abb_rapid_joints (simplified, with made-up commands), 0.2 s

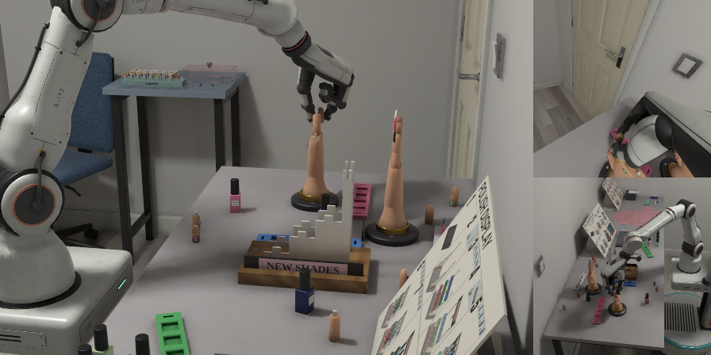R joints -48 19 84 -14 43 18, 522 551 201, -11 24 -97, 90 43 1, 6, tips 22 46 177, 23 83 179, 9 62 94, -15 60 84, -31 58 76. Torso joints 389. Base. Camera 696 -1104 627, -17 93 -33, 98 18 -1
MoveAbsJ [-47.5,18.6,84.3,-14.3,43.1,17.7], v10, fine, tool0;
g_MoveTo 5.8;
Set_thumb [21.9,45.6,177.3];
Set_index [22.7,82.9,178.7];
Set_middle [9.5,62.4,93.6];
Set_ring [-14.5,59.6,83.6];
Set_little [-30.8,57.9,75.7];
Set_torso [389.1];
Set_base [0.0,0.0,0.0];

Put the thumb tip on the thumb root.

MoveAbsJ [-47.4,18.7,85.5,-13.9,41.6,18.0], v30, fine, tool0;
g_MoveTo 0.0;
Set_thumb [23.2,50.8,175.9];
Set_index [23.5,77.2,177.1];
Set_middle [9.5,62.4,94.2];
Set_ring [-14.6,59.7,84.1];
Set_little [-30.2,57.8,75.5];
Set_base [0.0,0.1,0.0];
